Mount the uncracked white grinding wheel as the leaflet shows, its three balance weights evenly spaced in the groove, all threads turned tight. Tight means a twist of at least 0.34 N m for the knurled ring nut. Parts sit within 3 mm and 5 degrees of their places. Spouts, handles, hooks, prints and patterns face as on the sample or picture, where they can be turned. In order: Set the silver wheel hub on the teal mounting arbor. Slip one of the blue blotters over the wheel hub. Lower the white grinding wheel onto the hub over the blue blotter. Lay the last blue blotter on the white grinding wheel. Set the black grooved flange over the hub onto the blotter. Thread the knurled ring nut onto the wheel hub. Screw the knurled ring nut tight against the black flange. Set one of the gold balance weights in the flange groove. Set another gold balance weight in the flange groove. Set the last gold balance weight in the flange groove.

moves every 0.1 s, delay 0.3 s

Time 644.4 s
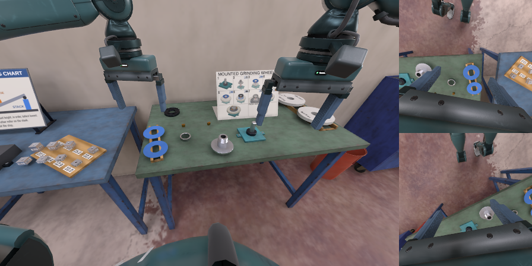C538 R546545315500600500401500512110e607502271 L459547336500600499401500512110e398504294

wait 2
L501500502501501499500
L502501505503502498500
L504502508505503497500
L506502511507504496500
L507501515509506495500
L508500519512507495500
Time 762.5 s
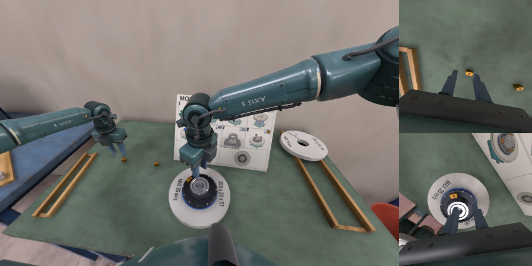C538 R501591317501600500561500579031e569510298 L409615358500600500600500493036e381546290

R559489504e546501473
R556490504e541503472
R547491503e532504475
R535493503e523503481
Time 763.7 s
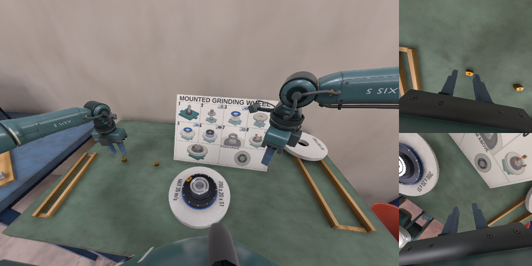C538 R549582321501600500561499579031e607509276 L409615358500600500600500493036e380546290

L505514498500501500500
L507520497
L507521497500501500500
L504516497
L502509499500500500485
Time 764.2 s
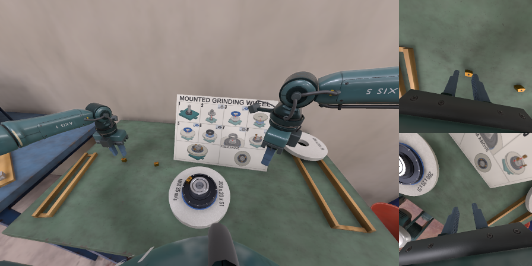C538 R549582321501600500561499579031e607509276 L410617358500600500600500493030e381547290

L501504500
L501501500
hold
L500500500
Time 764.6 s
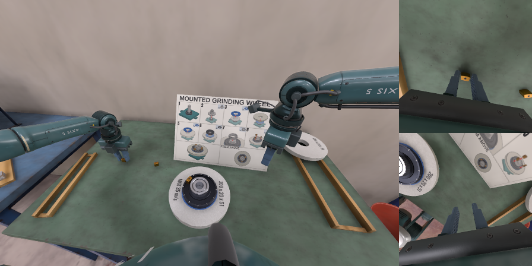C538 R549582321501600500561499579031e607509276 L412624357500600500600500492022e382549291

L500494500500501500490
L502487499
L511479496500503500500
L522475490500507500500e498488499
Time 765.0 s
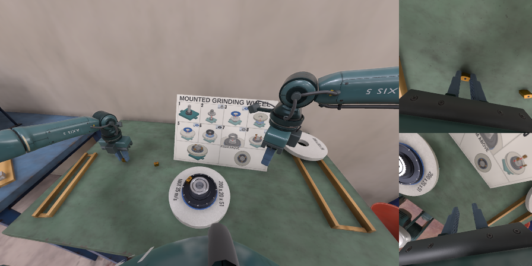C538 R549582321501600500561499579031e607509276 L412624357500600500600500492021e382549291

L536476484500511500500
L546479480500514500500
L553480478499517500500
L554480477499518500500
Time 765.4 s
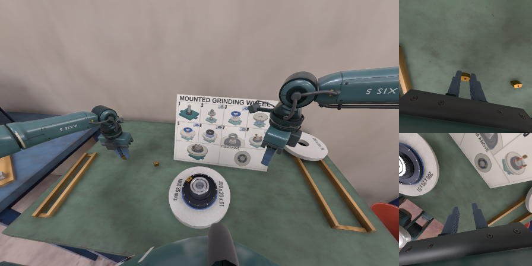C538 R549582321501600500561499579031e607509276 L417616355500600500599500487021e381546290

L556479476499518499500
L555479476500517499500
L555480476500517500500e521491522
L555480477500517500500e526488523
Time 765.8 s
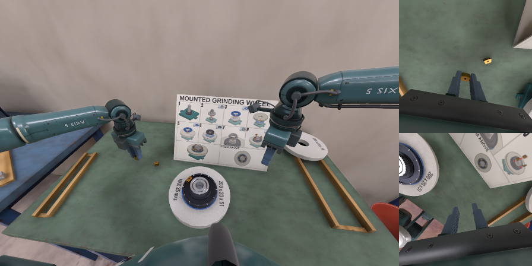C538 R549582321501600500561499579031e607509276 L437607345499600500593501464021e384543294

L556479476499518500500
L556480476499518499500
L557482476500518499500
L556488475500517500500
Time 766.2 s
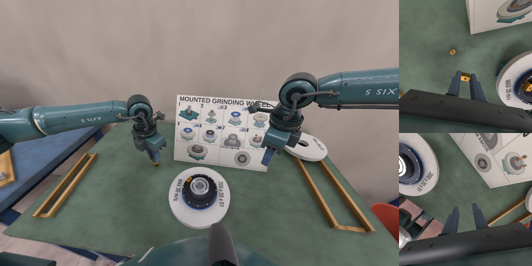C538 R549582321501600500561499579031e607509276 L460599335499600501581501442021e392540302

L557496475500517500500
L556503476499517500500
L552508477499517499500
L544511480500514499500
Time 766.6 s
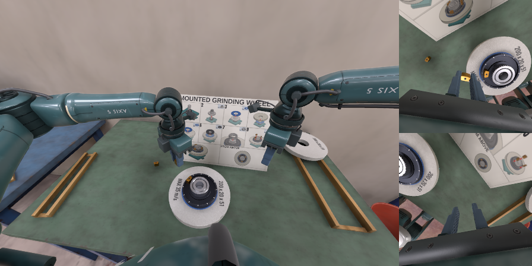C538 R549581321501600500561499579031e607509276 L483592325499600500564501423021e409537313

L531514486500510499500
L519514491500506500500e519505503
L508511497e509502501
L502506499
